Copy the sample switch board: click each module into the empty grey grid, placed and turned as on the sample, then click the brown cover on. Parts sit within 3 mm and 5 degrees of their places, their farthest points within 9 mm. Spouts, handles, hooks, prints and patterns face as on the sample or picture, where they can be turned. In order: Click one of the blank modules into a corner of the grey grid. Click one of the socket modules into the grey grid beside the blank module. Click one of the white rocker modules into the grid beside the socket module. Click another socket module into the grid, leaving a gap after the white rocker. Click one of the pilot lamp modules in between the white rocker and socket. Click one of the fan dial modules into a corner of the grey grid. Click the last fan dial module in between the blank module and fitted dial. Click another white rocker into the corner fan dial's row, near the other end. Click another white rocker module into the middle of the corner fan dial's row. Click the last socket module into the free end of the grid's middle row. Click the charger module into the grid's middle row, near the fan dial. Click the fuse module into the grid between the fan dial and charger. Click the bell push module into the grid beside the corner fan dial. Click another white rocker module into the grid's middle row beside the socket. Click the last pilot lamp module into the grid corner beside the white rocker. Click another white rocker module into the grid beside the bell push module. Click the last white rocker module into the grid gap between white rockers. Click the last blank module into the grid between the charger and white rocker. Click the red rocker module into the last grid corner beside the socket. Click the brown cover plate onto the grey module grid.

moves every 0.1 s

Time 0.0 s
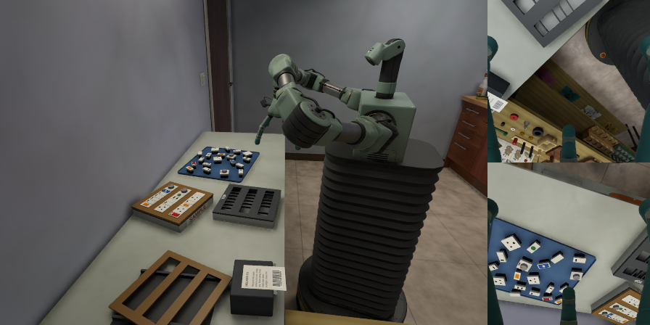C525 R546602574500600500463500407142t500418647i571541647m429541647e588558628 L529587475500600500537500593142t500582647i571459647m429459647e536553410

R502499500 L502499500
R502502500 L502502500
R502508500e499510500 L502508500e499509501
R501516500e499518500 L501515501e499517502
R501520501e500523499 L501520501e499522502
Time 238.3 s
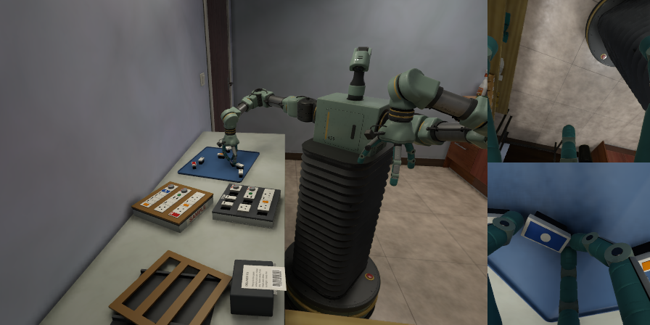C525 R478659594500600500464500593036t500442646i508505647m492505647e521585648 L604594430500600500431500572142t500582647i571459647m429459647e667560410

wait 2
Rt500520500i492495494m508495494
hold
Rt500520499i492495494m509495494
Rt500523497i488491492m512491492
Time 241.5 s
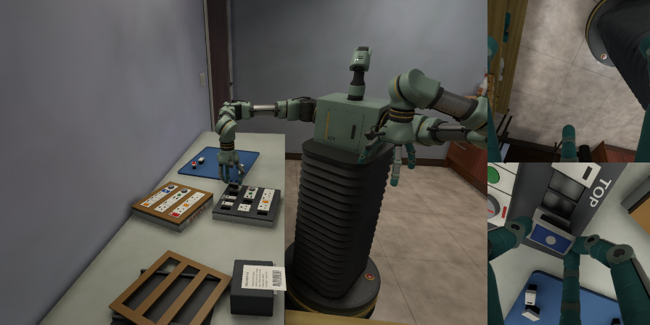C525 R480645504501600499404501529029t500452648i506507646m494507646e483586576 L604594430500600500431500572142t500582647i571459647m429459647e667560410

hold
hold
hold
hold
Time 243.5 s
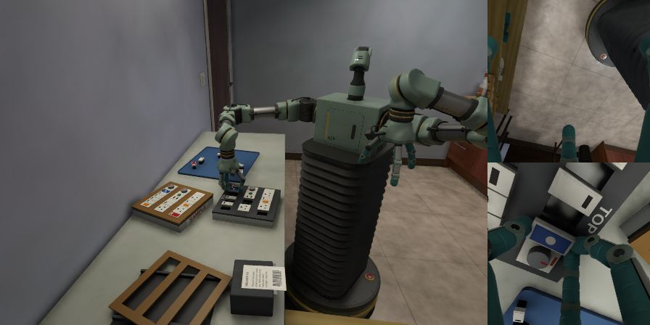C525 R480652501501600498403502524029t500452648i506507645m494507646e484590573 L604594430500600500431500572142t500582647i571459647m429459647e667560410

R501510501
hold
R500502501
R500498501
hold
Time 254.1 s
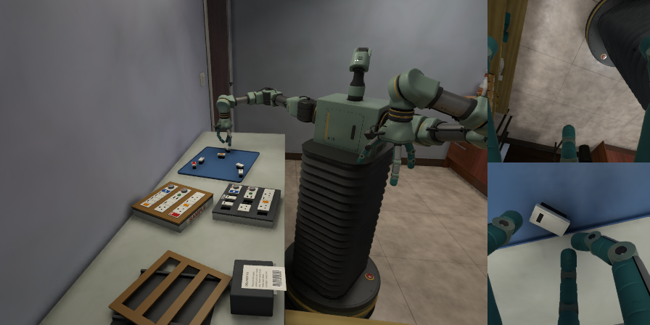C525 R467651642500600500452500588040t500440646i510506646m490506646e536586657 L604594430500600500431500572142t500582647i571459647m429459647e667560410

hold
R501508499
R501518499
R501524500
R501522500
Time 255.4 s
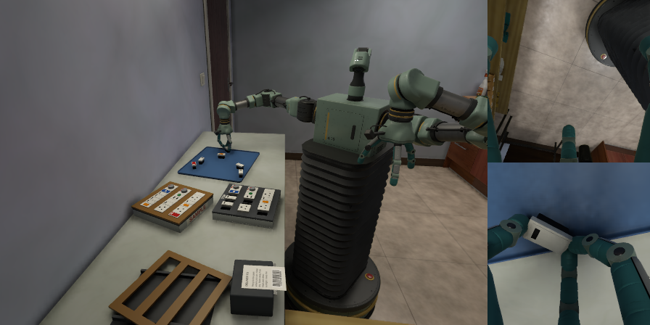C525 R467659642500600500452500588029t500449647i506505644m494505644e535588656 L604594430500600500431500572142t500582647i571459647m429459647e667560410

Rt500523497i488492491m512492491
Rt500524496i489491491
Ri489490491
Rt500522496i489489491m512490491
Rt500521496i490490492m511489491
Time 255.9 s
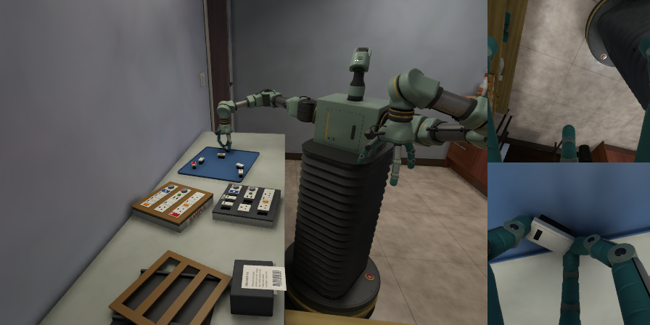C525 R467659642500600500452500588028t500451647i506506644m494506644e535588656 L604594430500600500431500572142t500582647i571459647m429459647e667560410

hold
hold
R501485500e500499500
R501471498e502495501
R503457492500503500500e501491501
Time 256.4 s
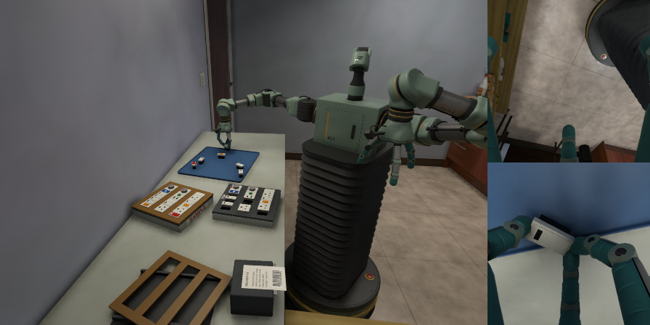C525 R467655642500600500452500588029t500451647i506507644m494506644e536588657 L604594430500600500431500572142t500582647i571459647m429459647e667560410

R505452483500507500500
R508461468500513500500
R510475454500518500500
R512488444500522500500
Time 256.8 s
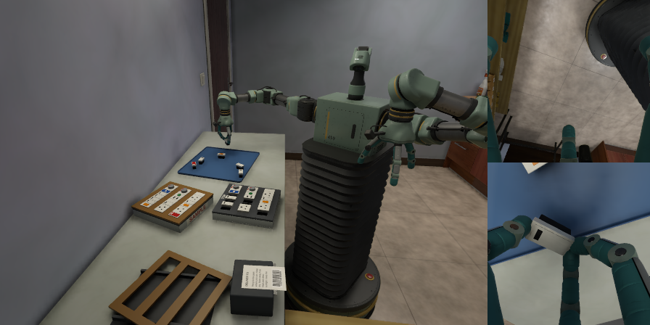C525 R469644632500600501465499594029t500451647i506507644m494506644e536585657 L604594430500600500431500572142t500582647i571459647m429459647e667560410

R513495440500524500500e487508493
R514498439500525501500e483509491
R514499439500525501500e480511489
R514499438499525501500
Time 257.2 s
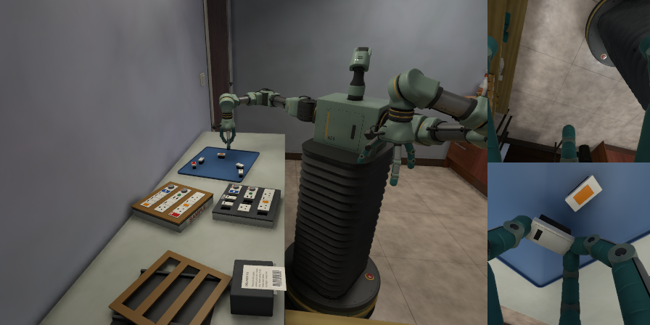C525 R474643612499600501491499600029t500451647i506507644m494506644e531587654 L604594430500600500431500572142t500582647i571459647m429459647e667560410

R514499438499525501500
R514499438499525500500
R514499438499525500500
R514499438500526500500
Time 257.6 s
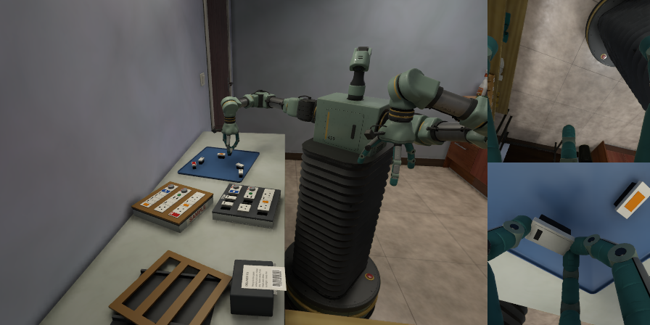C525 R478643593499600501519499598028t500451647i506507644m494506644e522588649 L604594430500600500431500572142t500582647i571459647m429459647e667560410

R514499438500526501500
R514499438500526501500
R514499438499525501500
R514499438499525501500
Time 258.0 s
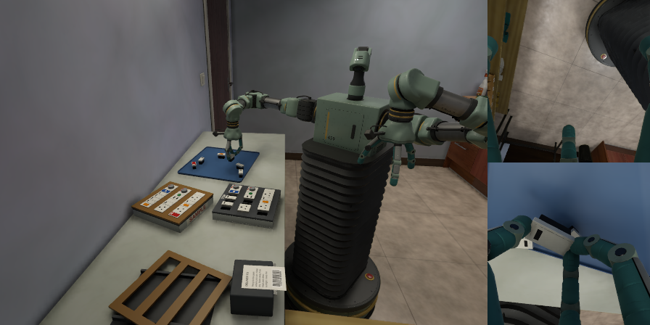C525 R482644573498600502545499589028t500451647i506507644m494506644e510586639 L604594430500600500431500572142t500582647i571459647m429459647e667560410

R514500438499525500500
R514500438499526500500e461489451
R514500438499526501500e463489447
R514499438499526501500
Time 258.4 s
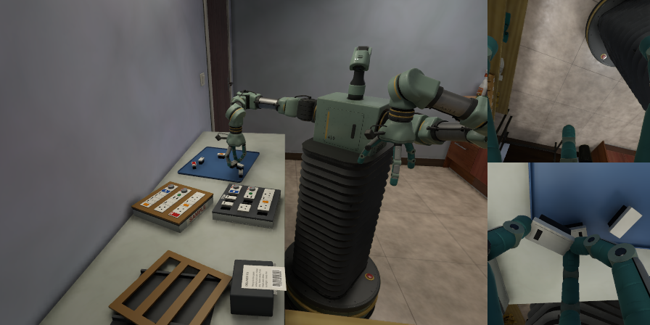C525 R487644553498600502568500574028t500451647i506507644m494506644e498583624 L604594430500600500431500572142t500582647i571459647m429459647e667559410

R514499439499525501500
R513499439499525501500
R514499439499525501500
R514500438499525501500
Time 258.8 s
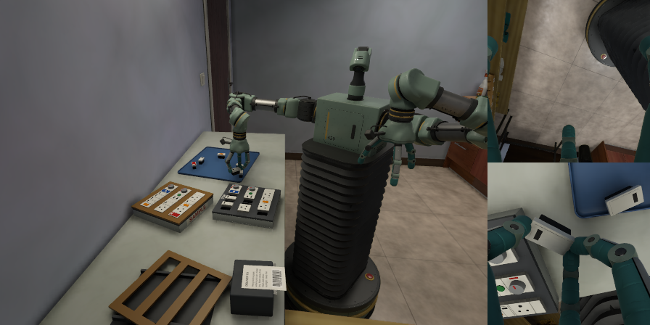C525 R491644533497600502585501552028t500451647i506507644m494506644e489582605 L604594430500600500431500572142t500582647i571459647m429459647e667560410

R514499438499526501500
R514499438499526501500
R514499439499526501500
R514500439499525501500
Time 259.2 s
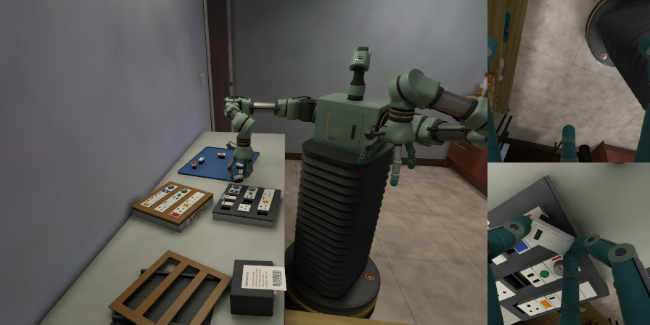C525 R495644514497600502596502526028t500451647i506507644m494506644e484583584 L604594430500600500431500572142t500582647i571459647m429459647e667560410

R513500439499525501500
R513500439499525501500
R513500439499525501500
R514499439499525501500
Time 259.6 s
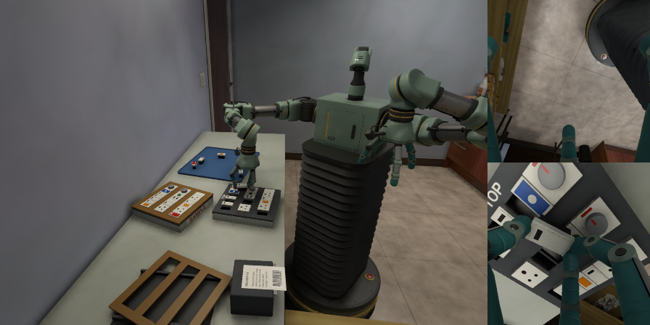C525 R500645494497600503600503499028t500451647i506507644m494506644e484585563 L604594430500600500431500572142t500582647i571459647m429459647e667560410

R513499442499524501500
R512499450499520501500
R509499462499516501500
R506499477
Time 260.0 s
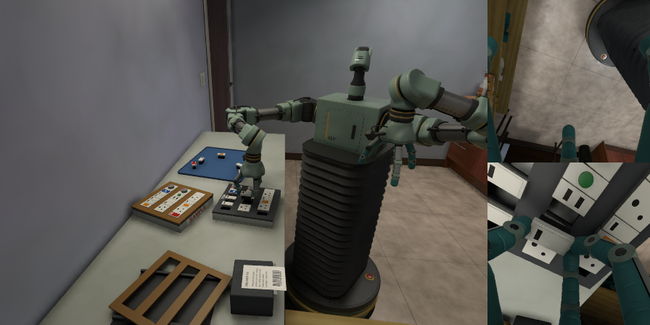C525 R504645478496600503597504477028t500451647i506507644m494506644e488586546 L605594430500600500431500572142t500582647i571459647m429459647e667560410

R503499490499505500500
hold
hold
hold
hold
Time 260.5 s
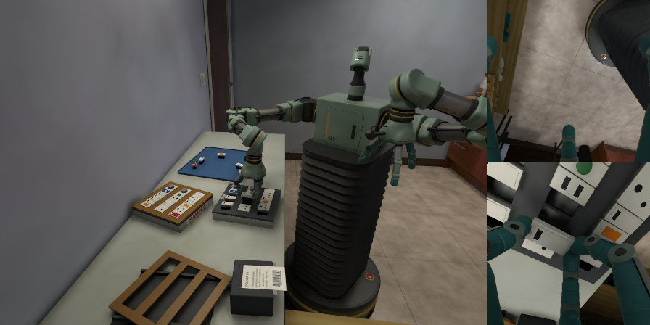C525 R504645476497600503597504475028t500451647i506507644m494506644e489587543 L605594430500600500431500572142t500582647i571459647m429459647e667560410

hold
hold
R499499502
R499499503
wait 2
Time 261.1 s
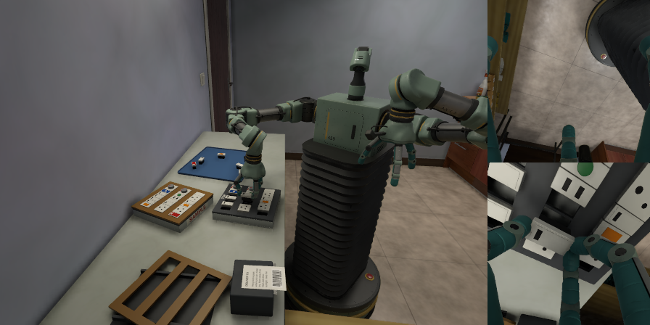C525 R504645477497600502597504475028t500451647i506507644m494506644e489587544 L604594430500600500431500572142t500582647i571459647m429459647e667560410

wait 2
R500504501
R500510502501500500500
R500515502
R500515502
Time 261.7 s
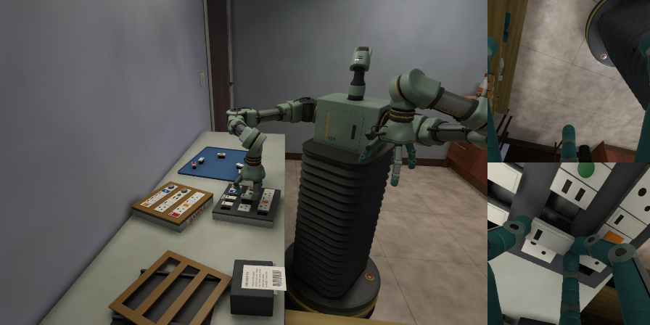C525 R504648477497600503597504475028t500451647i506507644m494506644e489588543 L605594430500600500431500572142t500582647i571459647m429459647e667560410

R500514502
R500513501
R500513501
R501512502
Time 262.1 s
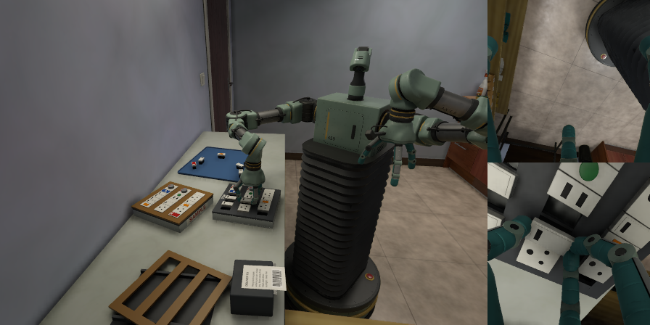C525 R503652477497600503597504475028t500451647i506506644m494506644e489591543 L605594430500600500431500572142t500582647i571459647m429459647e667560410

R501509502
hold
R500501501
R500498501
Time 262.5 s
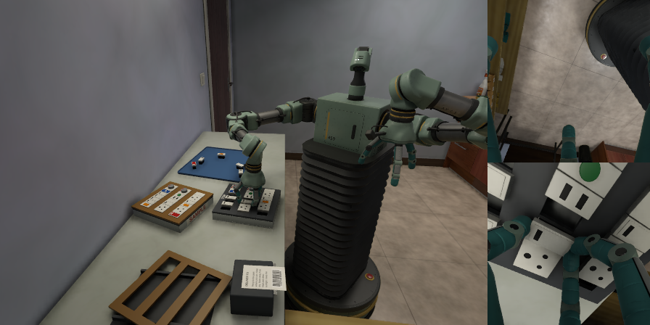C525 R504654477496600503597505475028t500451647i506506644m494506644e489592543 L605594430500600500431500572142t500582647i571459647m429459647e667560410

R500497502
hold
hold
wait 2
Rt500483499i506504500m494504500
